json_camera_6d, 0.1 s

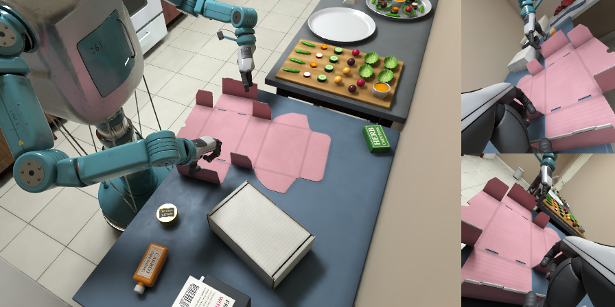R -67 29 901, 11 58 81, 70 -62 35, 31, tips 17 16 107, 16 79 110, 6 44 74. L 52 -237 1104, 7 69 73, -9 -72 69, 31, tips 16 -16 107, 16 -80 110, 6 -44 74. Base. Camera 790, -5 -62 -78
{"right": {"position": [-0.067, 0.029, 0.901], "rotation": [-0.709, -0.526, 0.470, 0.697, -0.625, 0.352], "gripper": 0.031, "thumb": [0.017, 0.016, 0.107], "index": [0.016, 0.079, 0.110], "middle": [0.006, 0.044, 0.074]}, "left": {"position": [0.052, -0.237, 1.104], "rotation": [-0.994, 0.110, -0.012, -0.088, -0.720, 0.689], "gripper": 0.031, "thumb": [0.016, -0.016, 0.107], "index": [0.016, -0.080, 0.110], "middle": [0.006, -0.044, 0.074]}, "base": [0.000, 0.000, 0.000]}

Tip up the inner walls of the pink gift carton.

{"right": {"position": [-0.066, 0.025, 0.905], "rotation": [-0.709, -0.528, 0.468, 0.697, -0.627, 0.347], "gripper": 0.030, "thumb": [0.017, 0.017, 0.108], "index": [0.015, 0.080, 0.110], "middle": [0.006, 0.043, 0.074]}, "left": {"position": [0.049, -0.232, 1.102], "rotation": [-0.994, 0.109, -0.014, -0.089, -0.717, 0.692], "gripper": 0.030, "thumb": [0.018, -0.016, 0.108], "index": [0.016, -0.080, 0.110], "middle": [0.006, -0.044, 0.075]}, "base": [0.000, 0.000, 0.000]}
